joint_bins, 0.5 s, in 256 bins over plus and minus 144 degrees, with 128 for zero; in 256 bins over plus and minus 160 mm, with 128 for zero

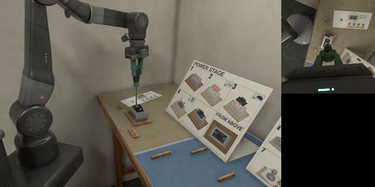R joints 30 21 78 0 80 -96, 421 -286 229, 0 0 -100, 91 -41 0, 31. Torso joints 364. Camera -439 -569 518, 88 27 -40, 30 -95 1

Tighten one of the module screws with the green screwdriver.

128 127 129 128 128 183 50 128
